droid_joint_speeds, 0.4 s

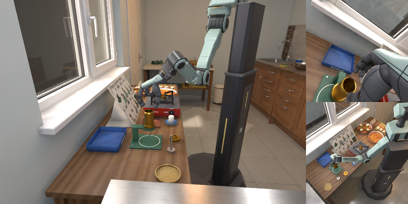R joints -100 35 85 -39 -104 62, 85 645 224, 2 3 -100, 91 40 3, 55, tips 19 20 148, 31 93 150, 8 94 150, -13 48 79. Torso joints 710. Base. Camera -546 1249 561, 66 -66 -35, -71 -71 -1

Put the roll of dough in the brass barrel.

[0.03, -0.45, 0.68, 0.11, 0.36, -0.50, 0.54, 0.000, -0.002, 0.000, 0.000, 0.000, 0.000, 0.000, -0.003, 0.000, 0.000, 0.000, 0.000, 0.000, 0.000, 0.000, 0.000]
